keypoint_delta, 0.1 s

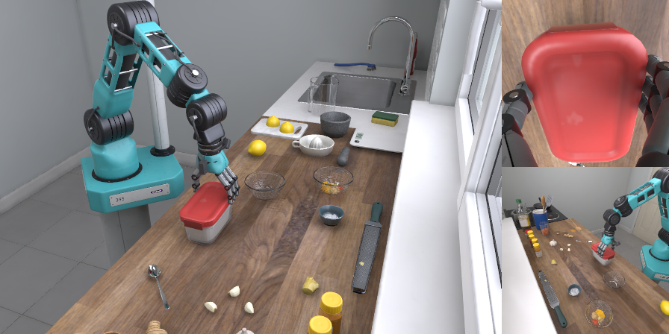R -99 583 951, 3 100 5, 93 -1 -37, 92, tips 0 -53 123, 19 53 124, 0 53 124, -19 53 124. Camera 674, 0 47 88, 100 1 0

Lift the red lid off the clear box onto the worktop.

R519476497508500484480501495t500530501i500483502m500483502r500483502
